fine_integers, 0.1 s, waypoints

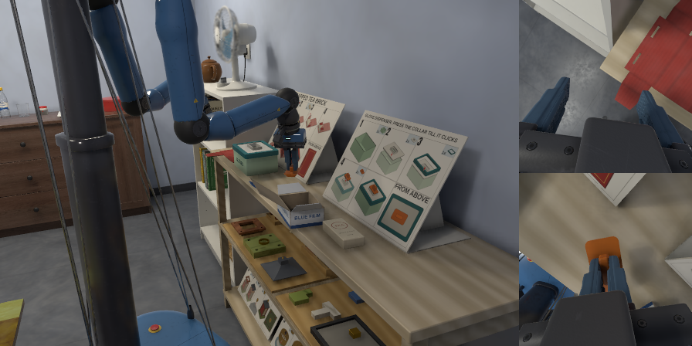R 442 -248 91, 17 8 -98, 51 -86 2, 11. L 558 383 144, 40 14 -91, 3 -99 -14, 87. Base. Camera -584 -1228 520, 64 71 -30, 73 -68 -4
44205,-24816,9057,-29800,-8293,-2952,1080,55752,38277,14367,-29353,46,-6168,8687,0,0,0

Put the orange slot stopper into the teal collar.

46468,-18040,12092,-28856,-10549,-2786,0,55825,38261,14298,-29305,-26,-6138,8686,4,22,-2
